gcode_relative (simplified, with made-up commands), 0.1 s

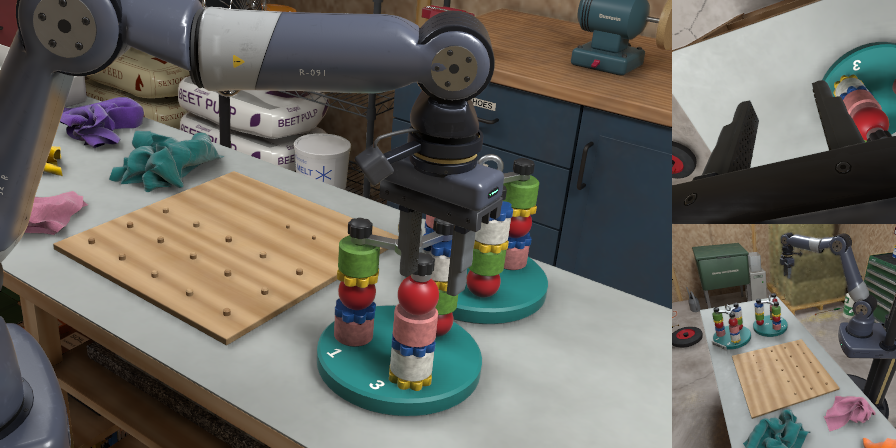R 507 -295 282, 1 0 -100, -39 92 -1, 46. Base. Camera 49 -909 719, 43 78 -45, 88 -47 4

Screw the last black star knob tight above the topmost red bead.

M2
